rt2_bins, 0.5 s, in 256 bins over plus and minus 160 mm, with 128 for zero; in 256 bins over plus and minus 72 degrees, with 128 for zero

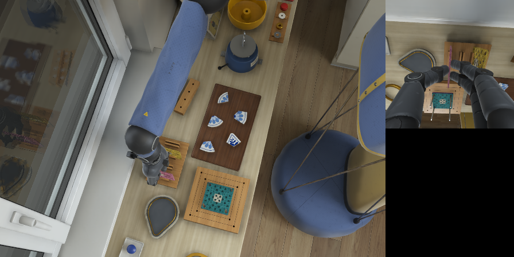R 746 242 137, 0 0 -100, -12 -99 0, 0, tips 0 -12 176, 15 10 178, -15 10 178. Camera 506 577 1625, 9 -32 -94, -99 -15 -5

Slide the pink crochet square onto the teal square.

0 83 133 192 130 130 125 255 128 128 128 128 128 128 128 128 128
